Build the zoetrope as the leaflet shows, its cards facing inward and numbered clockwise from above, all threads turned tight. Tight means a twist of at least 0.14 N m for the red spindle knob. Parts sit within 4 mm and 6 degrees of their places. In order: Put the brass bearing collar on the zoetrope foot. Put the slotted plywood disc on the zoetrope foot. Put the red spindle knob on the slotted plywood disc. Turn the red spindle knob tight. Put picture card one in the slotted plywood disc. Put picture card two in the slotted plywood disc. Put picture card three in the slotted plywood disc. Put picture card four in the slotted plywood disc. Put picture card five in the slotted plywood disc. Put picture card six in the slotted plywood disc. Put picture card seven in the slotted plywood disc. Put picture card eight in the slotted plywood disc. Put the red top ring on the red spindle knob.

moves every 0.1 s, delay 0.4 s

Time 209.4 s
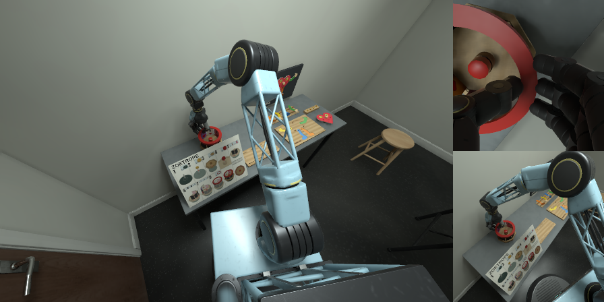C554 R453694433499600502413498549013t500482674i530513677m500517678r470512677e516554365

hold
hold
Rt500517493i500492497m500488496r500493497
Rt500504498i500498499m500497499r500498499
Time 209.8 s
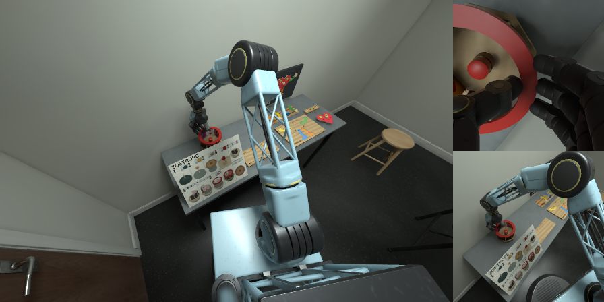C554 R453694433499600502413498549012t500482674i530513677m500517678r470513677e516555365

Rt500499500i500501500m500501500r500501500
hold
Rt500499500i500501500m500501500r500501500
Rr500501500
Rt500497500i500504500m500503500r500504500
Rt500491500i500511500m500508499r500510500
Rt500490501i500511501m500507500r500510501
Rt500494501r500508501
Rt500498501
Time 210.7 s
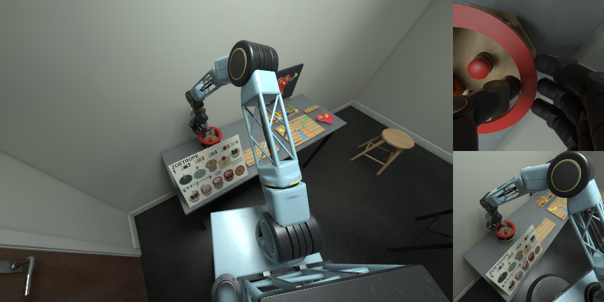C554 R453694433499600502413498549018t500479675i530515677m500520678r470515677e516555365

R500500500r500502500
R500497500
R500487500r500501500
R501477498
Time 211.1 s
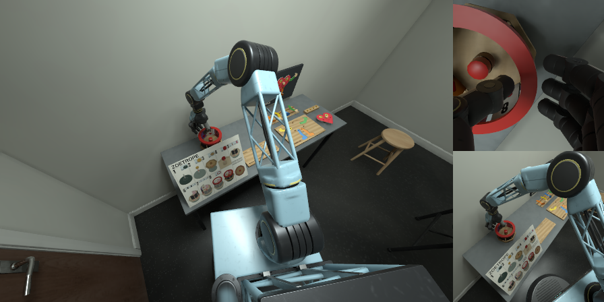C554 R453694433499600502413498549033t500471676i530526678m500527678r470525678e516555365

R503475494
R507477487
R513476477499500500500
R518473467
R521472461499500499500
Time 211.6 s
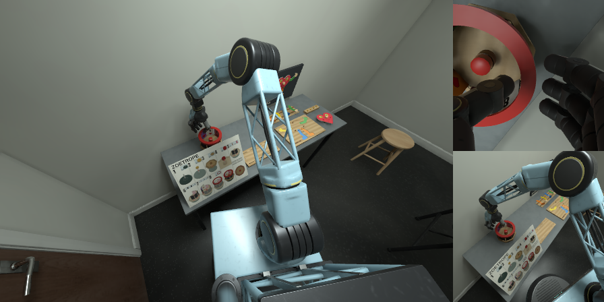C554 R453689433499600502413498549032t500471676i530526678m500527678r470526678e517552363

R521473461499500498500
R519477465
R514483473498500499500
R507491486
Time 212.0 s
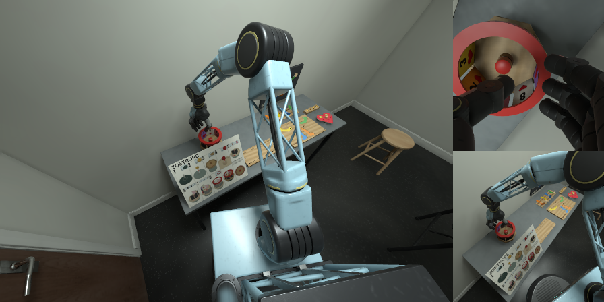C554 R458679424499600501413498549032t500471676i530526678m500527678r470526678e521541355

hold
hold
hold
hold
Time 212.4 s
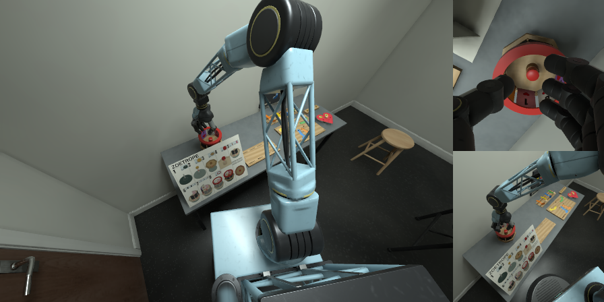C554 R465670410500600501413499549032t500471676i530526678m500527678r470526678e526529343

hold
hold
hold
hold
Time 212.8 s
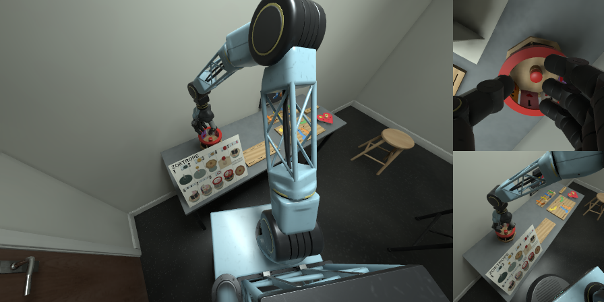C554 R466669409501600500413500549032t500471676i530526678m500527678r470526678e527529342

hold
hold
hold
hold
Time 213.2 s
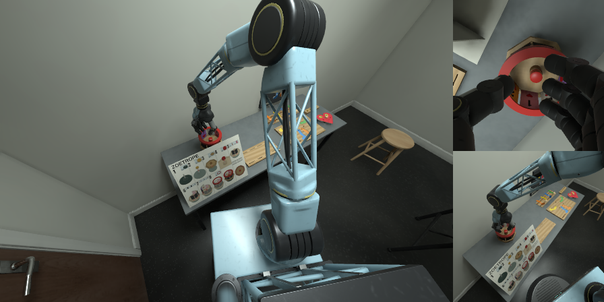C554 R466669409501600500413501549032t500471676i530526678m500527678r470526678e527529342

hold
hold
hold
hold
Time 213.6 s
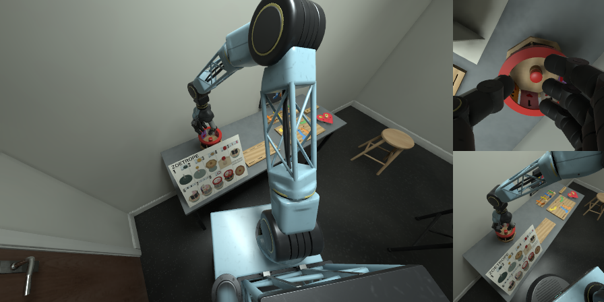C554 R466669409501600500413501549032t500471676i530526678m500527678r470526678e527529342

done
